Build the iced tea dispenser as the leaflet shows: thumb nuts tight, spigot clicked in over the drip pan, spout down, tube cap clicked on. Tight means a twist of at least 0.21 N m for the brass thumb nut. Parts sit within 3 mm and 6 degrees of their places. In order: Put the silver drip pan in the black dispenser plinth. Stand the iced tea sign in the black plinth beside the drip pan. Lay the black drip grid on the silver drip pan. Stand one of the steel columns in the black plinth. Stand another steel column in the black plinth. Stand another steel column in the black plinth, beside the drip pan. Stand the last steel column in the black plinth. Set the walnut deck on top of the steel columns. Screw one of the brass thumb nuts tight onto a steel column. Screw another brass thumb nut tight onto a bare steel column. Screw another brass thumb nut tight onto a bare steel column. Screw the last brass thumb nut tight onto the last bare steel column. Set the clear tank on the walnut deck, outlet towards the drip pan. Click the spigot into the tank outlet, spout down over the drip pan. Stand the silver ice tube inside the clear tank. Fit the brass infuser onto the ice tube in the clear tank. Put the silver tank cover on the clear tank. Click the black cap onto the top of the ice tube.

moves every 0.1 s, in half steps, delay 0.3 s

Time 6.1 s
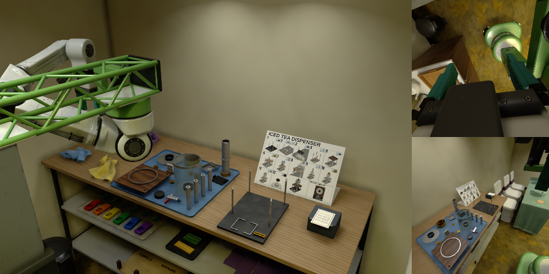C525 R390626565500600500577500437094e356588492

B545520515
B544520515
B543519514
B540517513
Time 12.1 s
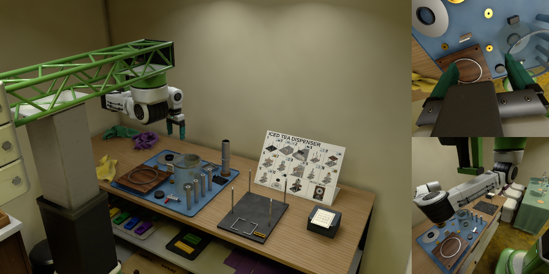C525 R459712693499600499572500431087e386643650

R601536530500506500500
R593550530502506500500
R583564526502506500500e590530519
R568582520502506498500e581538510
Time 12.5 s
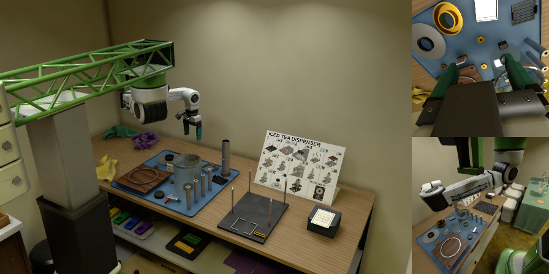C525 R481717700500600499570500428087e406646661

R550596516502506498500e567548498
R531606510502506498500e557554493
R515610506500506500500
R504604502
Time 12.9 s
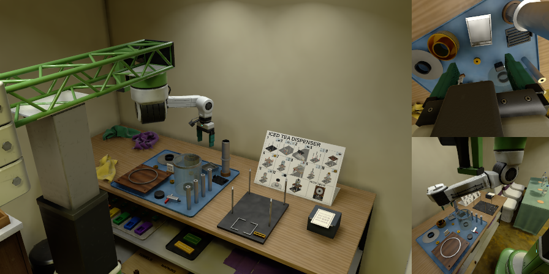C525 R497732705500600500567500425087e425653666

R500594502502504498500
R498568500
R498542500
R498520500
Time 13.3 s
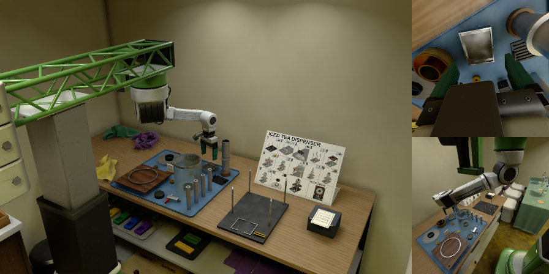C525 R500754706499600499564500423087e436664663

R500510500
R500504500
R500502500
hold
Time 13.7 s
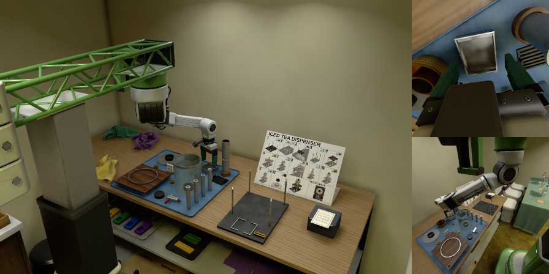C525 R500762706500600500563500423087e439670661

hold
R500522502
R497542506500502502500
R500548504
R500538504
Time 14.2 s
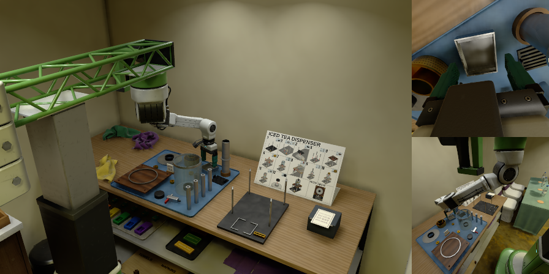C525 R500763706500600500563500423087e439671661

R500524500
hold
hold
R498498500500500500460
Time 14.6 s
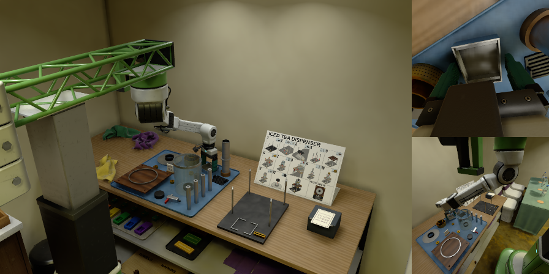C525 R500771707499600500563500422087e445675659

R498498500500500500460
R500498500500500500460
R500500500500500500460
R500500500500500500460
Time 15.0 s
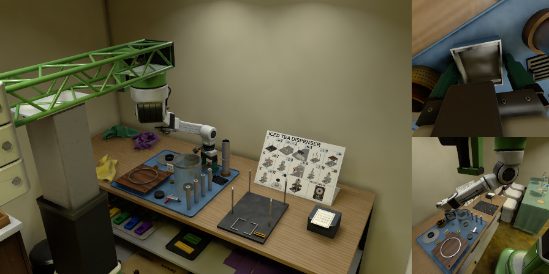C525 R500772707499600500562500422087e446675658

R500500500500500500490
R500500500500500500490
R500500500500500498490
hold
R500500500500500500500
hold
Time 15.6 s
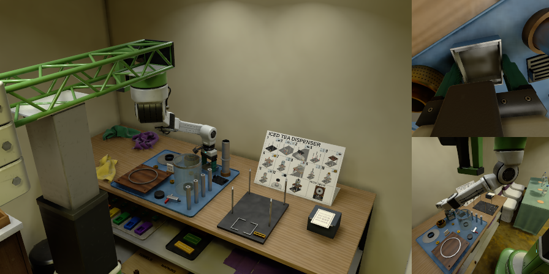C525 R500772707499600500562500422074e446675658

hold
hold
hold
R500478498500502500500e487484510
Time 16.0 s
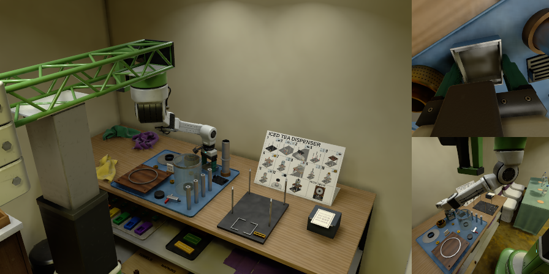C525 R500772707499600500563500422074e446675658

R500452498500506500500e472470517
R500420502500510498500e459458521
R500400500498514500500e457450523
R500388496498516500500e459444525
R501388488500518500500e461442523
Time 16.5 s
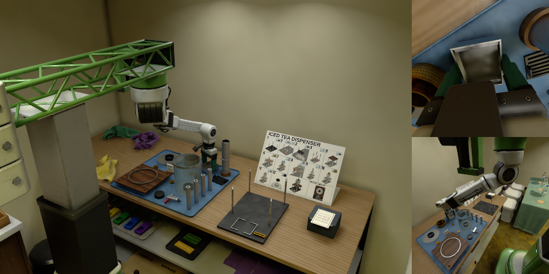C525 R500768707499600500561501421074e443672660

R501390474500520500500
R501398458500522500500
R502412436498522500500
R502428418498522502500e461464503
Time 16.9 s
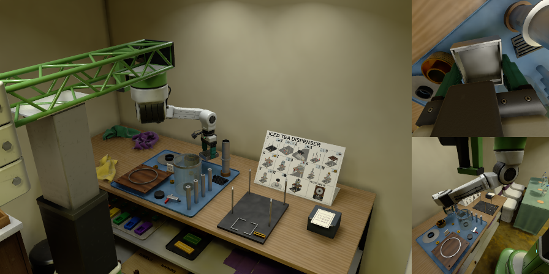C525 R500747706500600500552500415074e434661665

R504448402498520502500e469470502
R503466394498520500500e476484499
R504480388498518500500e480494498
R504488386498518500500e490502497
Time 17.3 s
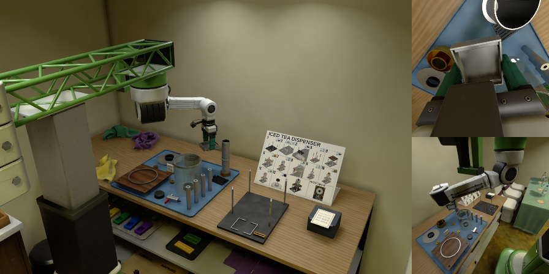C525 R500728694500600501538501408074e425652666

R504490386498518500500e500504498
R504492386500518500500e506502501
R508492386500516502500
R512492387498516502500
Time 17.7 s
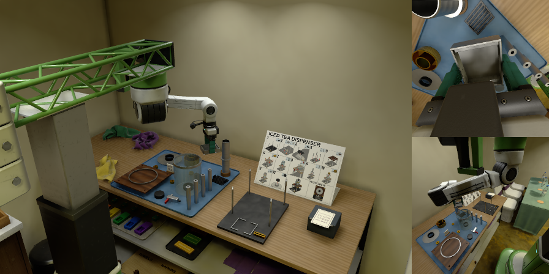C525 R501723672500600501525501403074e420650666

R518492387498518500500
R522494390500518500500
R529494391500518500500
R535496391498518500500e591516501
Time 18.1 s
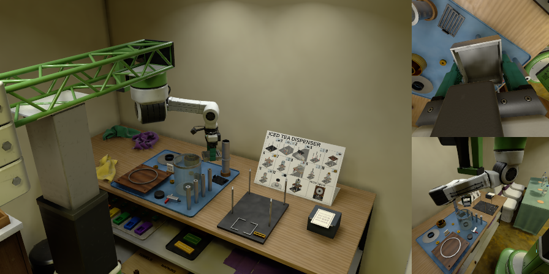C525 R503722648499600500513501401074e424651666

R541496396498518500500e601516496
R545498397500516500500e610520489
R549498397500516500500e615522482
R551498399500518500500e618520472
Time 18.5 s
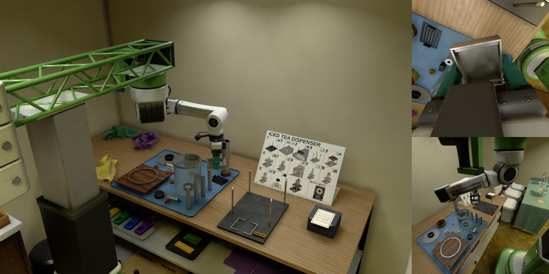C525 R509721626500600501500501400074e438655667

R554498402500518500500e617518466
R554500402500518500500e614520456
R554508404500518500500e609518447
R552518406498518500500e600518442
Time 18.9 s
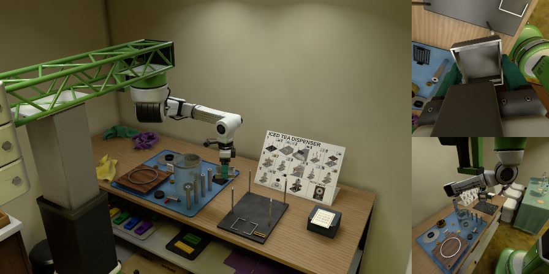C525 R519720605499600501488501401074e462659664

R549538411498520500500e586522438
R544556421500522498500
R534578438500524498500
R523594459500522498500
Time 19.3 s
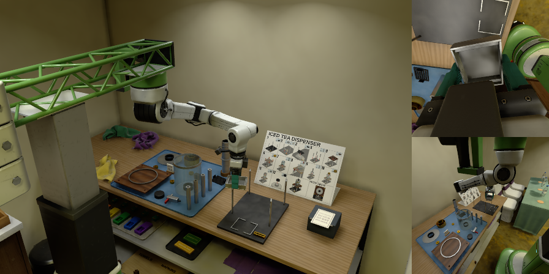C525 R531722585499600501475500403074e486663653

R513606477498520500500e506542466
R505608491498518500500e497538475
R502602498500516498500e492536479
R500590502500514498500e490534481
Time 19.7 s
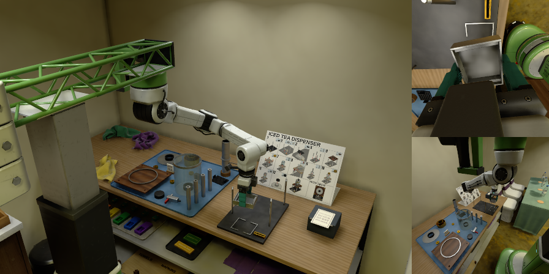C525 R538738571499600501460501408074e497670641

R498566502500510500500e494524485
R500540502500506500500
R500518500
R500508500
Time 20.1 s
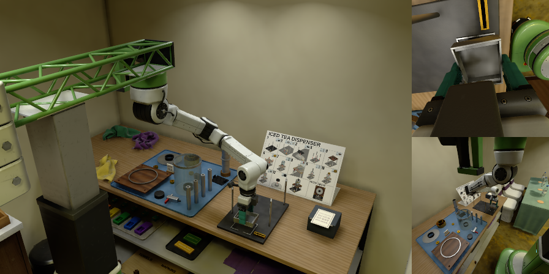C525 R539759570499600501449500414074e496678636

R500504500
R500502500500502500500
hold
R500498500500500500500
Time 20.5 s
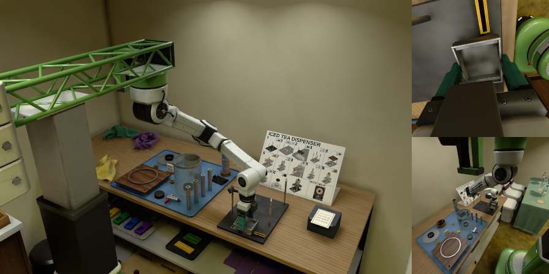C525 R539765570499600501447500415074e495680635

hold
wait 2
R494500503
R489500509
R489498509
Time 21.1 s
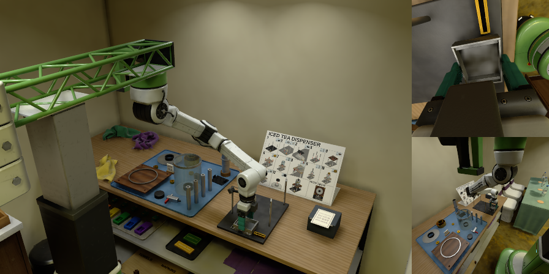C525 R539765570499600501447500416074e495680635

R493498505498500500500
R498500502
R500504500
R500510500
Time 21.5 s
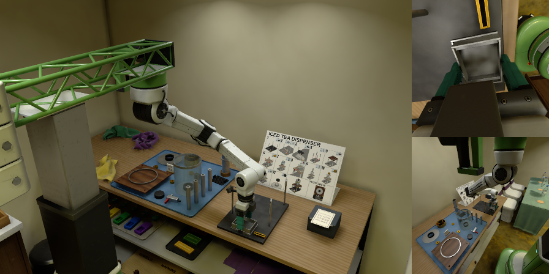C525 R537765571500600501447500415074e494680636

R498512500
R498514500
R498516500
hold
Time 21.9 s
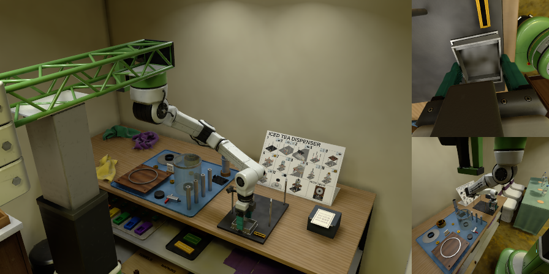C525 R537766572499600499447499416074e493681636

hold
hold
R500504498
R504496497
